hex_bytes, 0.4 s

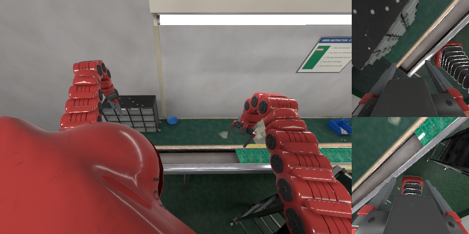R 322 565 381, 0 100 -1, 71 0 -70, 80. L -358 524 571, 1 100 2, 74 1 -68, 80. Camera 918, 0 72 70, 100 0 0

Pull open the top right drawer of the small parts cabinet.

8007FE8008008007FF0009D87DA9258B19C859D000
